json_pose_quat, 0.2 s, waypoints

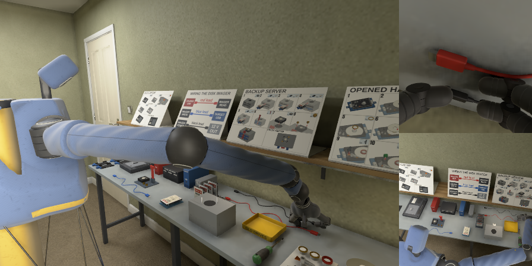R 1020 -674 16, 58 15 -80, -44 88 -15, 28, tips 0 -26 159, 15 24 159, -15 25 160. Base. Camera 142 -1267 621, 47 86 -18, 87 -48 -3
{"arm": {"position": [1.020, -0.674, 0.016], "rotation": [0.313, -0.240, 0.919, 0.000], "gripper": 0.028, "thumb": [0.000, -0.026, 0.159], "index": [0.015, 0.024, 0.159], "middle": [-0.015, 0.025, 0.160]}, "base": [0.000, 0.000, 0.000]}

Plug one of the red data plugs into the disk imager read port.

{"arm": {"position": [1.016, -0.675, 0.012], "rotation": [0.306, -0.241, 0.921, -0.001], "thumb": [0.000, -0.026, 0.158], "index": [0.015, 0.025, 0.160]}}
